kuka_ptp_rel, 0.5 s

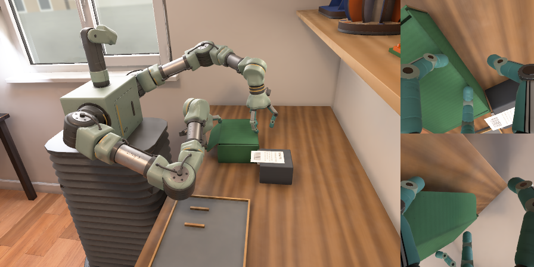R joints 68 17 -63 119 -127 85 153, 385 124 83, -2 71 -70, -11 69 71, 131, tips 0 -75 146, 63 37 147, -63 36 147. L joints 112 20 -116 72 -96 90 21, 618 145 98, 12 0 -99, 99 3 12, 66, tips 0 42 146, 36 -20 146, -35 -18 146. Torso joints 244. Base. Camera 596 -934 622, -19 87 -46, 98 18 -7

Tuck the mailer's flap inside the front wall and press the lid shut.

R: PTP_REL {A1 5.86, A2 -1.37, A3 3.04, A4 -7.02, A5 5.91, A6 2.62, A7 -4.64}
R: GRIP(130.1)
R: SET_thumb({thumb_x 0.0, thumb_y 2.4, thumb_z 1.1})
L: PTP_REL {A1 0.08, A2 0.09, A3 0.03, A4 0.29, A5 -0.06, A6 -0.03, A7 0.22}
L: GRIP(72.7)
L: SET_index({index_x 0.5, index_y -2.2, index_z -0.5})
L: SET_middle({middle_x -1.4, middle_y -2.4, middle_z -0.6})
